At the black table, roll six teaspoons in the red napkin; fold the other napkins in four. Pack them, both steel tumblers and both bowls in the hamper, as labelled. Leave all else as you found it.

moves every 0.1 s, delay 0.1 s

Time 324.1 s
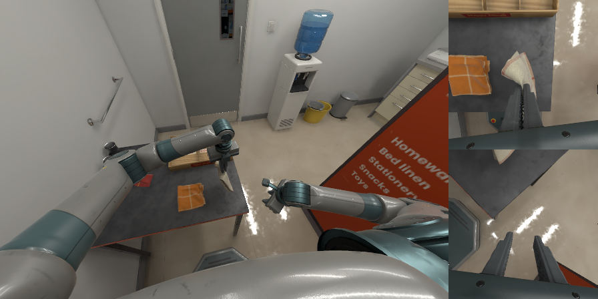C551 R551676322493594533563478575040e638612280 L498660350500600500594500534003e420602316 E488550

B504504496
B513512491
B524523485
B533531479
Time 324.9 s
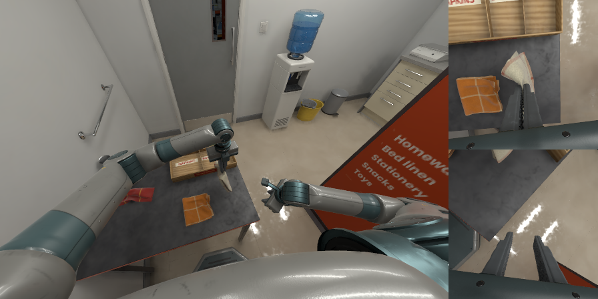C551 R551676322493594533563478575040e640613280 L498660351501600500594499534003e422602313 E488550

B544540472
B538535475
B530528480
B521520487
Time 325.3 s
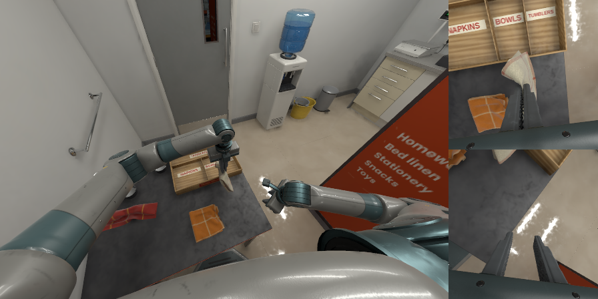C551 R552676322493594533563478575040e641612279 L499660350501600500594499534003e423602313 E488550

B510510494
hold
L502498497500500501500
hold
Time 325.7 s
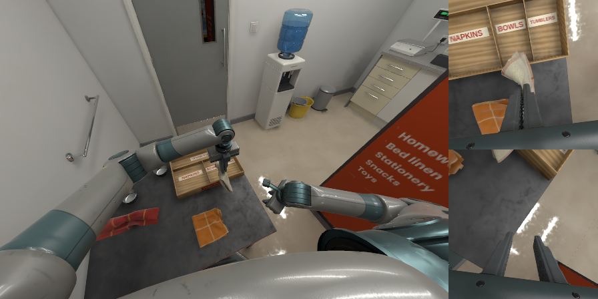C551 R552675321493594533563478575040e639612279 L499660350501600500594499534003e421602315 E488550

hold
hold
hold
hold
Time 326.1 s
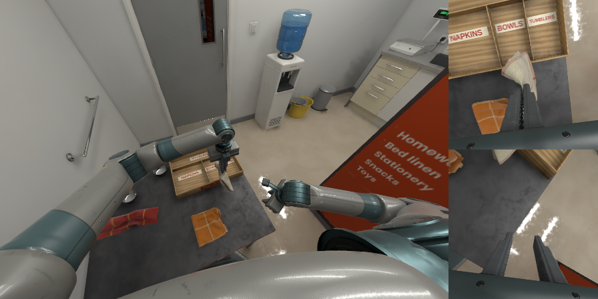C551 R551676322493594533563478575040e638612280 L498660350500600500594500534003e421601316 E488550

hold
hold
hold
hold
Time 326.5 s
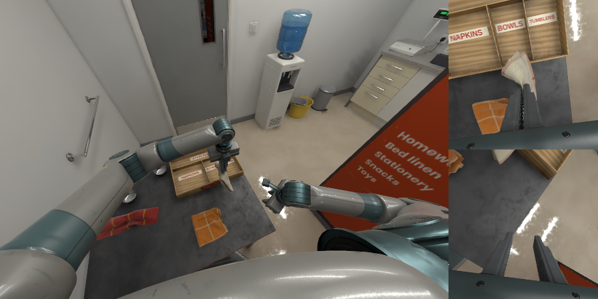C551 R551676322493594533563478575040e638612280 L498660350500600500594500534003e421601316 E488550

hold
hold
E501500
E514505
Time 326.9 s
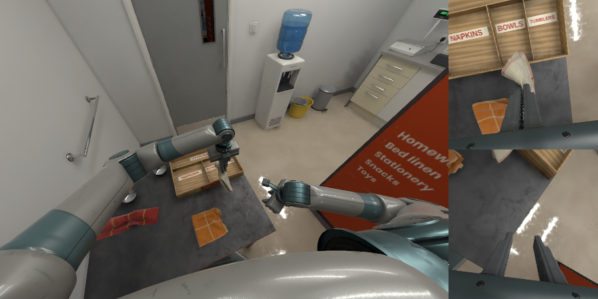C551 R551676322493594533563478575040e638612280 L498660350500600500594500534003e421601316 E488550

E539514
E564524
E574528
E561523
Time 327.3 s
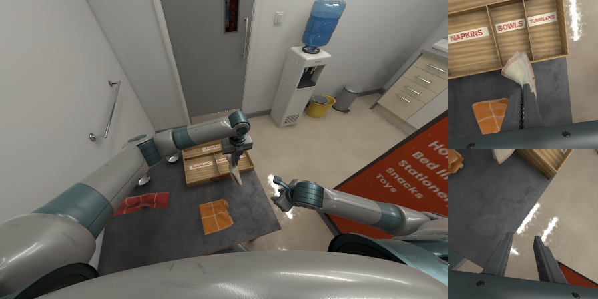C554 R565675313498594534574478564040e644611259 L517659350500600500598500518003e435600328 E497554

hold
hold
hold
hold
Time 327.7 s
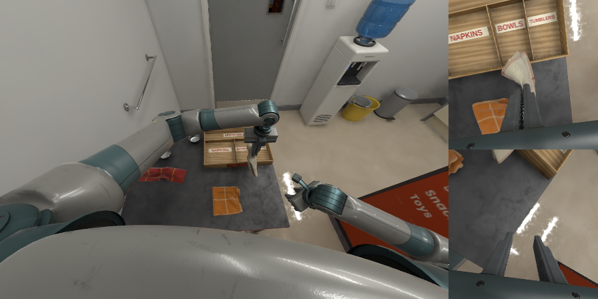C558 R577673302504594534584478551040e646610235 L536658346500600500600500502003e452599338 E507557

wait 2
R498499499 L498499500
R494499499499501500500 L494499503
R488499499 L490499508
R481500499498502501500 L484499513500499500500
R475500500497503501500 L481499517
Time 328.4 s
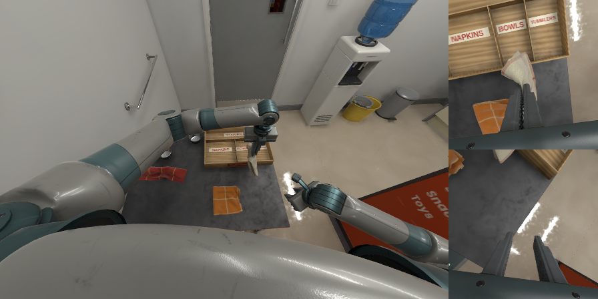C558 R576673302504594533584479550040e645612235 L535658347500600500600500501003e451599339 E507557

R471501500497503501500 L478499518
R469501500497504501500 L478499518
R468501499496504501500 L478500518500499500500
R468501499496504502500 L479500518
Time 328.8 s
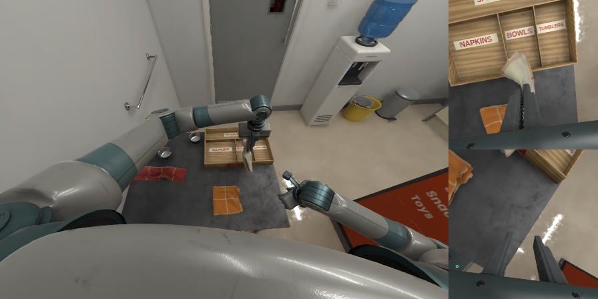C558 R568674302504595530586481548040e637621240 L529658353500600500600500502003e446598340 E507557

R468500499496503502500 L479500519
R468500500496503501500 L478500519500499500500
R468500500496504501500 L478499519
R468501500496504501500 L478499519501499500500
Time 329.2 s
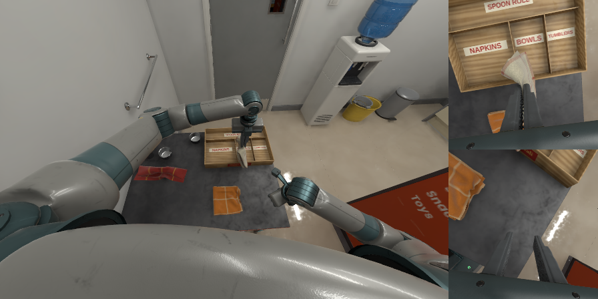C558 R557674302503597525588485545040e627630246 L522658360500600500600500503003e440597340 E507557

R468501499497504501500 L479499519501499500500
R468501499497503501500 L479500518
R468501499496504502500 L479500518500499500500
R468501500496504502500 L479502517
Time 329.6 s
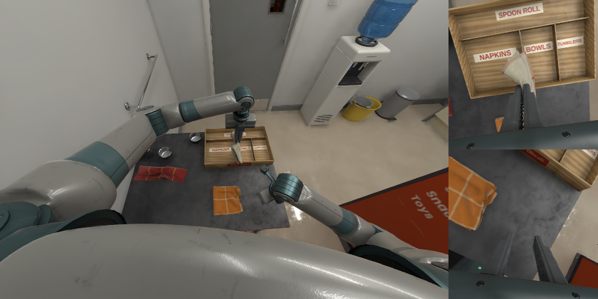C558 R547675302503598521590488541040e616637251 L516659366500600500600500504003e435596341 E507557

R468501500496504502500e468513517 L480506515
R468500499497503501500e472509521 L482512512e488500499
R469500499497503501500e478502528 L483517510
R469500499496503501503e482498532 L484520508
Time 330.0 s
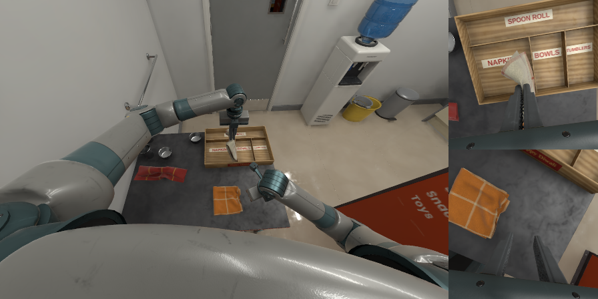C558 R536676303502599517592492538040e605642256 L509661372500600500600500505003e430596341 E507557

R469501500496504502500e483496533 L487522506
R468501500496504502500e481496531 L489523504
R469502499496504502500e480497527 L492525502
R468502499496504502500e478498524 L494525500
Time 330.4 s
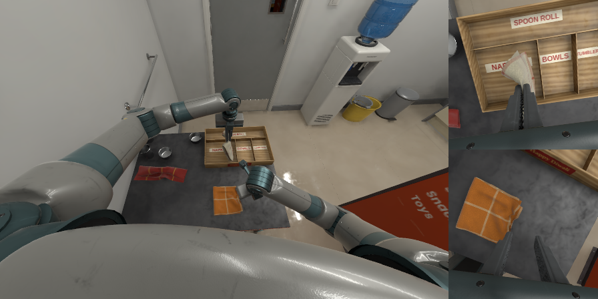C558 R526676303501599512594495534043e599641267 L505668375500600500600500505003e428598339 E507557

R470504499497505501500e476500520 L493525498
R470506499497505500500e475502516 L491524498
R471508499498506500500e473503513 L487523498
R471509499498506500500e473503511 L484522499
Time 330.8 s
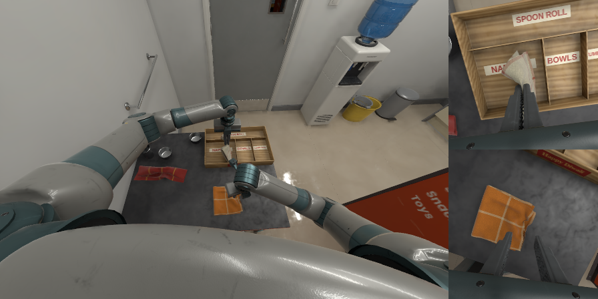C558 R516678303501600508596497529043e590641274 L502677375500600500600500505003e427601337 E507557

R471510499498507499500e475501513 L483521498
R471510499498507499500e477497517 L483521498
R472511500498507499500e478494521 L483521498
R472511499498507499500e480493521 L483522498
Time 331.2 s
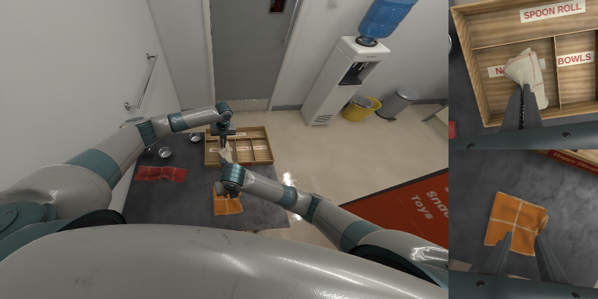C558 R506681303503600506598496521043e582642278 L497684375500600500600500505003e423604335 E507557

R472511499498507499500e480492521 L483522498
R473510499498507500500e480491521 L484521498
R475509499498506500500e482490521 L484522498
R477508499498505500500e483490520 L486522497
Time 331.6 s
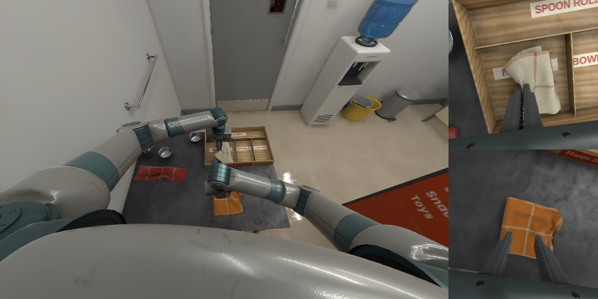C558 R497685303505600503599495513043e574640285 L491692374500600500600500505003e420607332 E507557

R481507499499505500500e485490518 L488521498
R484506499499504500500e487492514 L491519498
R488504500499503500500e490493512 L494515499
R490503499499502500500e492494510 L497511499
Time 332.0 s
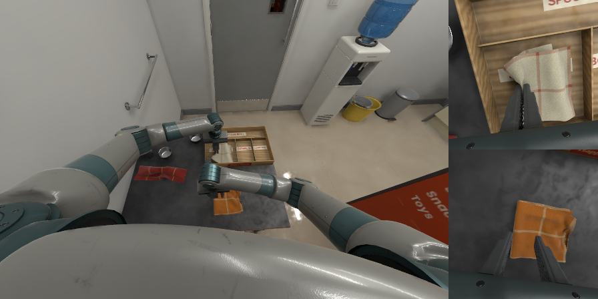C558 R490688303505600501600495507043e569636291 L487700374500600500600500505003e418610330 E507557

Re496495507 L499506499
hold
L500500499
hold
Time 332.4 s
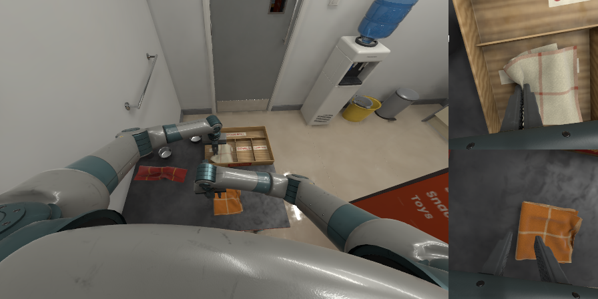C558 R487689303506600500600494506043e567635293 L486703374500600500600500505003e418611329 E507557

hold
hold
hold
L501499499
R501499500
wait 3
R501502499e501497504 L499499499500500500510
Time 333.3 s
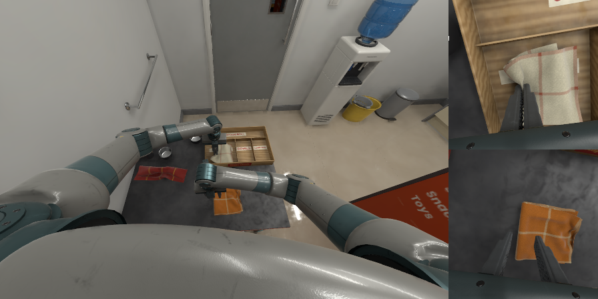C558 R487689303505600500600495506043e567635293 L486703374500600500600500505003e418611329 E507557

R501504499e503496506 L497499499500500500514
R502507499e504496505 L496499499
R502509499 L495499499500499500508
R503511498 L495499499
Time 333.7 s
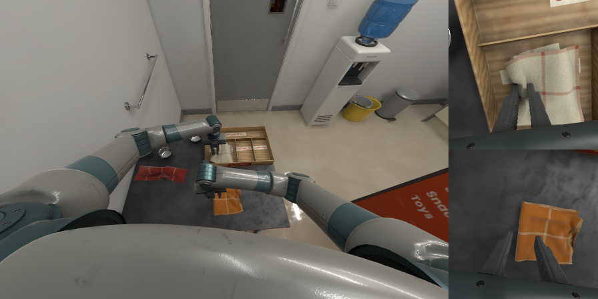C558 R487690303505600500600495506043e567634295 L485703374500600500600500505017e417611329 E507557

R503512498 L494499499500500500509
R503512498 L494499498
R503513499 L495499498
R502513499 L497499498
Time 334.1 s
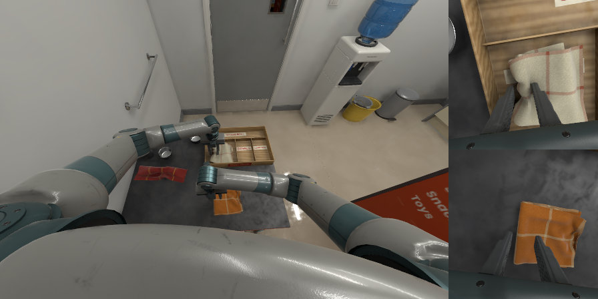C558 R488694303506600500600494506043e568635293 L483703374500600500600500505034e416611328 E507557

R502512499 L499498499
R501511499 L500494499
R501510499 L500489499
R501510499 L500483499
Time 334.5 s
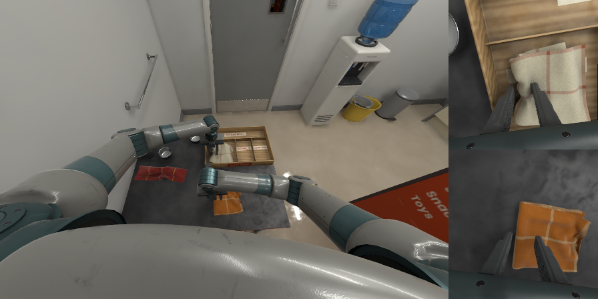C558 R489699303506600500600494506043e569636292 L482703374500600500600500505034e415611328 E507557

R501508499 L500478499
R501507499 L500474499
R500506499 L500471499500499500504
R501505499 L501471499500498500500
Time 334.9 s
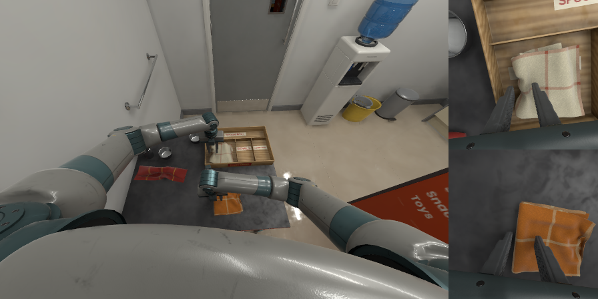C558 R489702303506600500600494506043e569636291 L482696374500600500600500505034e413608329 E507557

R501504499 L500471497500497500515
R501503499 L500473496500495500500
R500504499 L499475495500493500511e494490504
R500504499 L499477495500492500500
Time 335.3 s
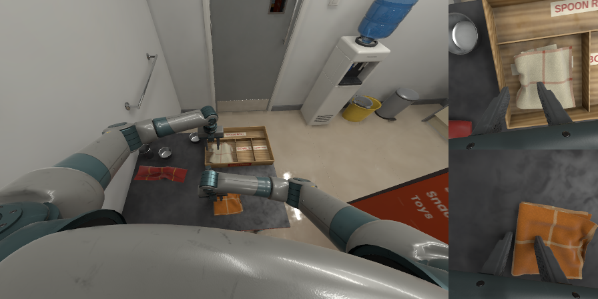C558 R489704303506600500600494506043e569637290 L482687373500600500600500508053e410605330 E507557

R500503499 L499479495500492500508
R501502499 L499483495500493500500
L499485496500494500504
L499488497500495500500
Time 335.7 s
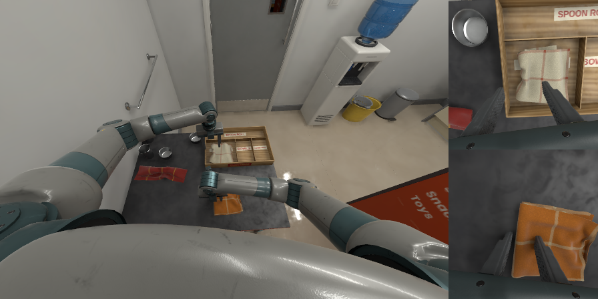C558 R489705303506600500600494506043e569637290 L481680372500600501598499517072e407603331 E507557

L500491497499496500500
L500494497
hold
L501498499
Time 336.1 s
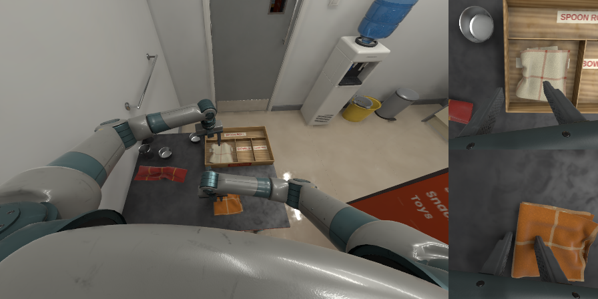C558 R489706303505600500600495506043e569637290 L481677371501600500597499522076e406602331 E507557

hold
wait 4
L502499498
hold
hold
